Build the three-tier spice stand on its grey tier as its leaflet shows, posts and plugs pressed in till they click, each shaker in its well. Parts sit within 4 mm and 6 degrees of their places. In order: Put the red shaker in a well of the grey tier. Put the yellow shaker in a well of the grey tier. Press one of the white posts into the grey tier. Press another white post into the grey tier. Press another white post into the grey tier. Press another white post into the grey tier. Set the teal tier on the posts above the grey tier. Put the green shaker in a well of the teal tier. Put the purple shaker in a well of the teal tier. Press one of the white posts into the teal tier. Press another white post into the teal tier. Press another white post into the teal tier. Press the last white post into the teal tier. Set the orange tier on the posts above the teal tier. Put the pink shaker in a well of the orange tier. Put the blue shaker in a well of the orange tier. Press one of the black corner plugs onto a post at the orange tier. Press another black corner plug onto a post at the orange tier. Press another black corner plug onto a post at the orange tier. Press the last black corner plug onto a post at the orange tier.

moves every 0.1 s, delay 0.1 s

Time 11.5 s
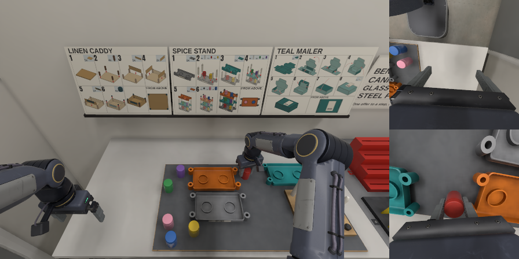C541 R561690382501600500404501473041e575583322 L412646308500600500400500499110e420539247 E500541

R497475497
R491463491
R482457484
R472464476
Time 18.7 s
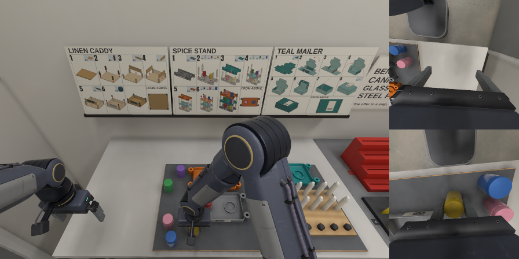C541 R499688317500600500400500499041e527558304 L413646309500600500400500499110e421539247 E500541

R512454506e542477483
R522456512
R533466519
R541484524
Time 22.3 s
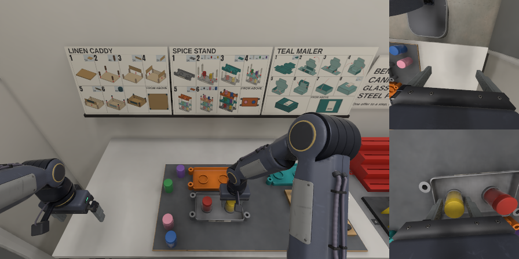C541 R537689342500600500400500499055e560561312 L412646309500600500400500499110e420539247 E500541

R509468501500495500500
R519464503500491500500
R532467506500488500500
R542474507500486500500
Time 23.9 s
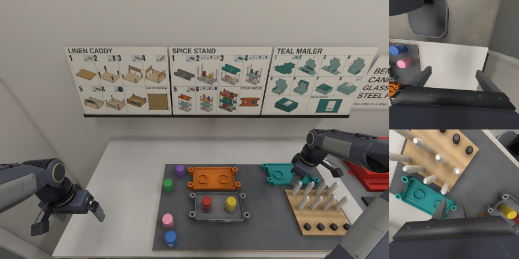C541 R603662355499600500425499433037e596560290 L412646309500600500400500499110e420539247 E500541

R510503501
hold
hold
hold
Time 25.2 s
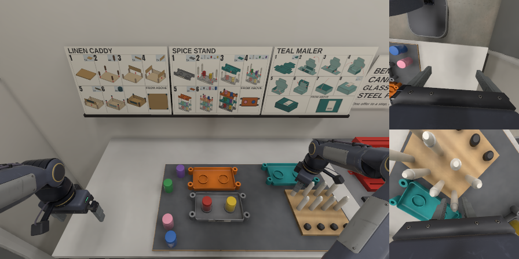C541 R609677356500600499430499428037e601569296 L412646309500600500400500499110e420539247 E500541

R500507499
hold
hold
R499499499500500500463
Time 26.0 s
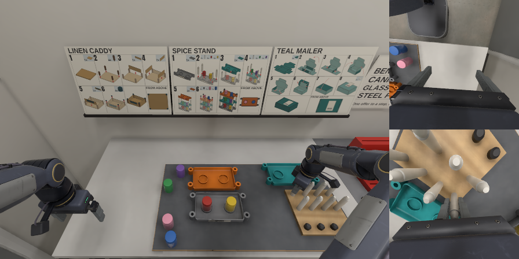C541 R609682356500600500430500428018e601571298 L412646309500600500400500499110e420539247 E500541

hold
R500493499
R499482499
R492471499
R480464499
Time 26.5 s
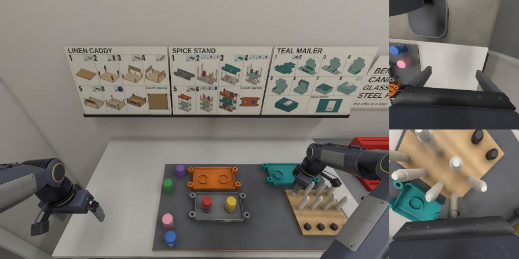C541 R609679356500600500430500428018e601569296 L412646309500600500400500499110e420539247 E500541

R466466498
R455473498
R448481498
R447487497
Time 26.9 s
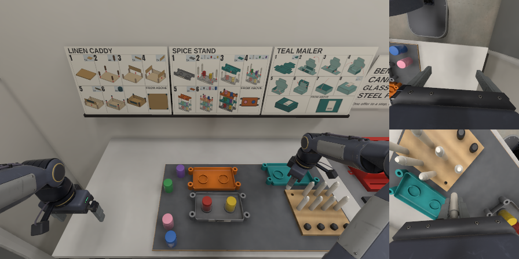C541 R597666355500600500430500428018e594560292 L412646309500600500400500499110e420539247 E500541

R446492497
R446494498
R444495498
R445497497
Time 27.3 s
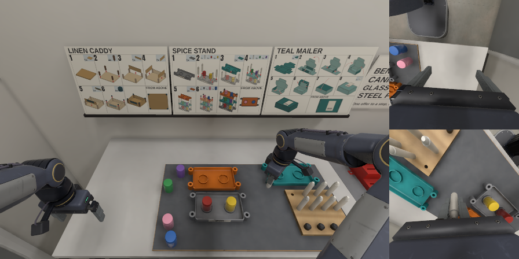C541 R574662355500600500430500428018e586555293 L412646309500600500400500499110e420539247 E500541

R445499497
R446500497
R446500497e481502515
R446501497
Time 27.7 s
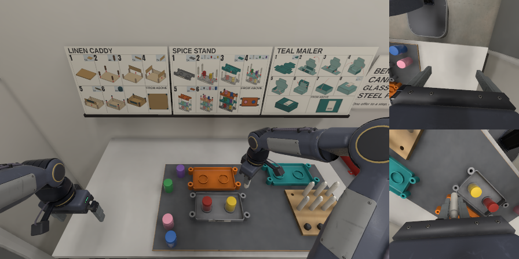C541 R550661353500600500430500428018e577554298 L412646309500600500400500499110e420539247 E500541

R446503497
R445505498
R445506498
R446507497
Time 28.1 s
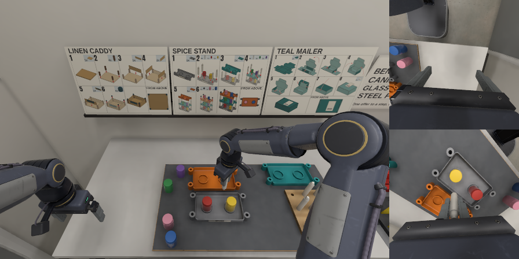C541 R527663353500600500430500428018e567556305 L412646309500600500400500499110e420539247 E500541

R447509497
R451511498
R461512498
R473513498
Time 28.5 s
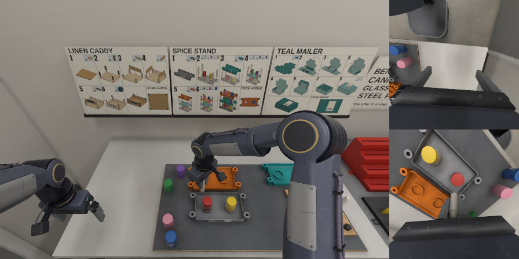C541 R505667352500600500430500428018e552560312 L412646309500600500400500499110e420539247 E500541

R487510499
R496504499
hold
hold
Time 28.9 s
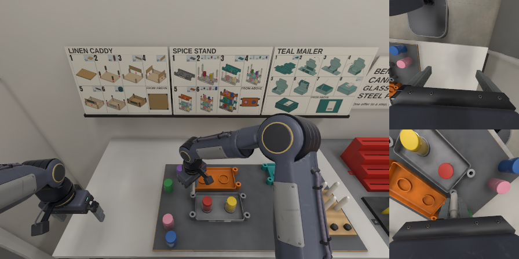C541 R497671351500600500430500428018e546564314 L412646309500600500400500499110e421539247 E500541

hold
hold
hold
R502499499
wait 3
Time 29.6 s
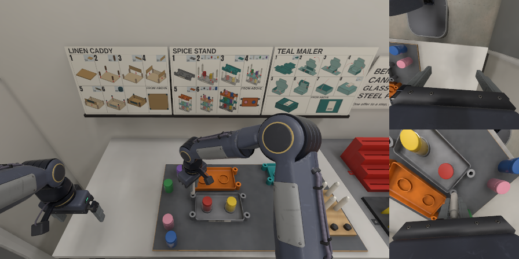C541 R497671351500600500430500428018e546563314 L412646309500600500400500499110e420539247 E500541

R501503501
R502507502
R502511502
R501512500
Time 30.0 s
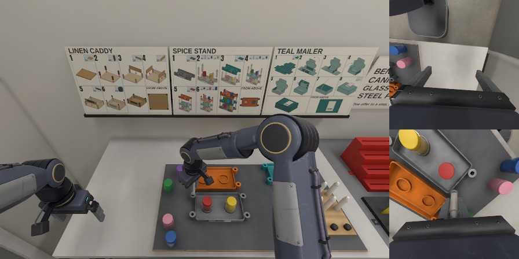C541 R497673352500600500430500428018e546565315 L412646309500600500400500499110e420539247 E500541

R501514499
R501513499
R501510499
R501507499
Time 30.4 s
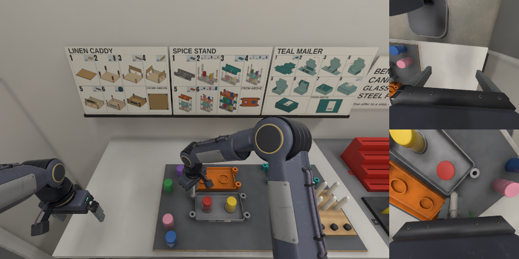C541 R497678352500600500430500428018e545567317 L412646309500600500400500499110e420539247 E500541

hold
R502506499
R502500499
R502494499
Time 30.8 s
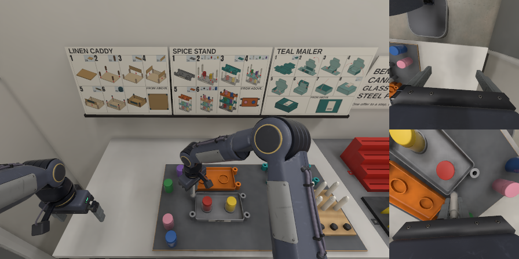C541 R497678353500600500430500428018e544568318 L412646309500600500400500499110e421539248 E500541

R502493499
hold
hold
R500497499500500499500
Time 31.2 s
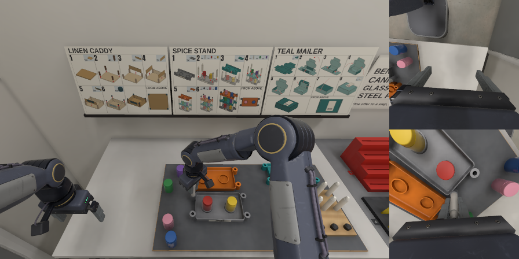C541 R497677352499600500430499428018e545566317 L412646309500600500400500499110e420539247 E500541

hold
R501498499
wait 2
R501501499
R501503499500500499515
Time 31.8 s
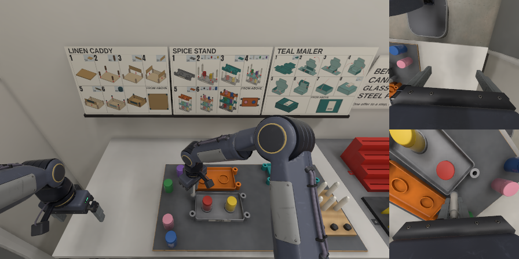C541 R497677352499600501430499428018e545566316 L412646309500600500400500499110e420539247 E500541

hold
hold
hold
hold
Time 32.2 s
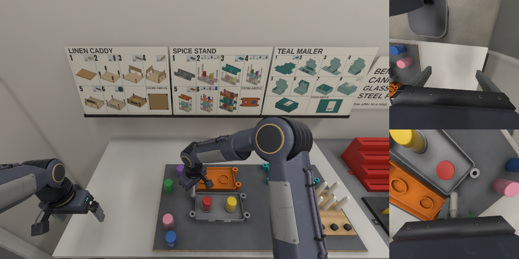C541 R497678352499600501430500428020e545567317 L412646309500600500400500499110e421539247 E500541

hold
R501498498
R501487499
R501474499
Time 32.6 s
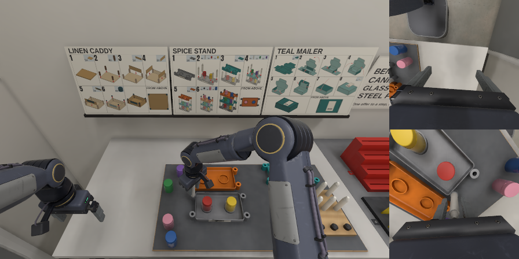C541 R497677352500600501430500428033e545567317 L412646309500600500400500499110e420539247 E500541

R505462499
R512457497499500500504
R527462496e528482481
R543473494500500500500e535484480
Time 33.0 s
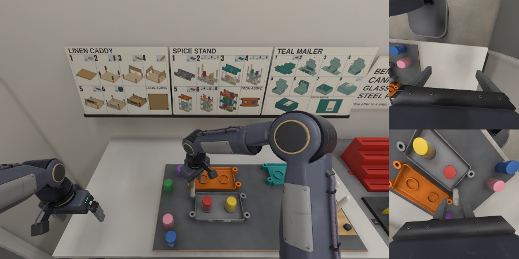C541 R501661352499600500430500428033e550560311 L413646309500600500400500499110e421539247 E500541

R553484493
R556490493
R556495493
R557498493
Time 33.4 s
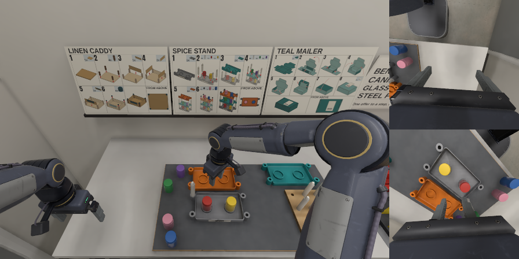C541 R523655350499600501430500428037e565553302 L412646309500600500400500499110e420539247 E500541

R558500492
R557502493
R557503493
R556504492
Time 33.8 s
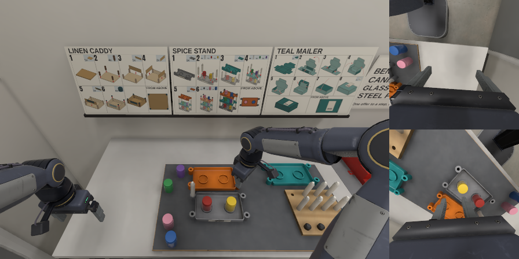C541 R547655347499600500430500428037e577550292 L412646309500600500400500499110e420539247 E500541

R556504493
R556505493
R556506493
R556506493
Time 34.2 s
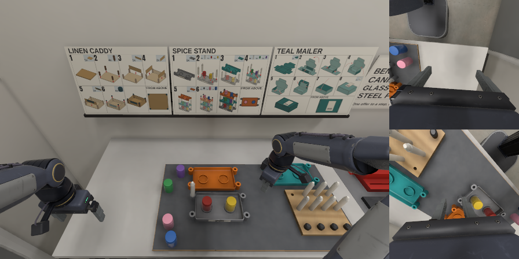C541 R571657344499600500430499428037e585550285 L412646309500600500400500499110e420539247 E500541

R557507493
R556508493
R555508493
R550508493500500499500
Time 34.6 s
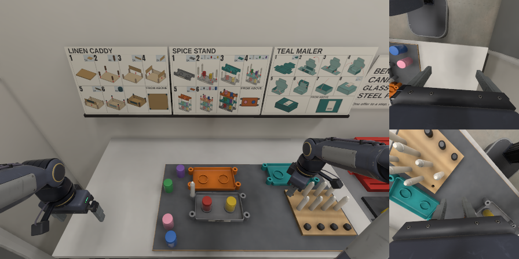C541 R595661342499600500430499428037e591552282 L412646309500600500400500499110e420539247 E500541

R538506494
R526504496
R513501498
hold
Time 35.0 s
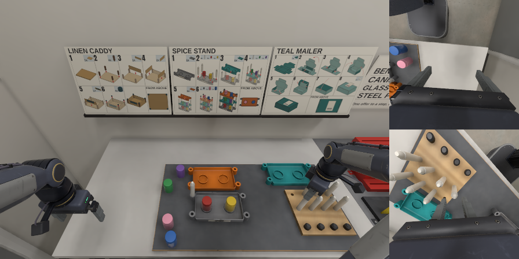C541 R610663340500600500430500428037e596555281 L412646309500600500400500499110e420539247 E500541

hold
hold
hold
hold
R498500499
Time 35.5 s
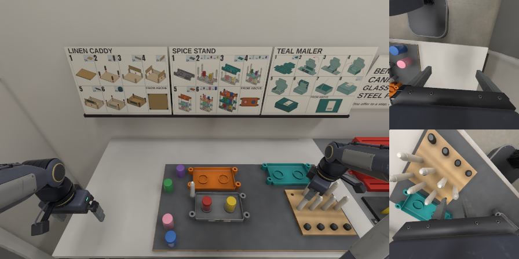C541 R610663340500600500430500428037e596555281 L412646309500600500400500499110e420539247 E500541

hold
hold
hold
R499510497
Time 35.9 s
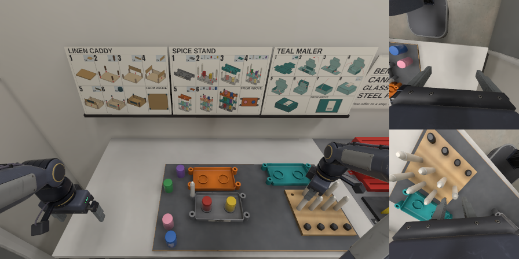C541 R610663340500600500430500428037e596555282 L412646309500600500400500499110e420539247 E500541

R499522496
R499531497
R499534498
R500530498
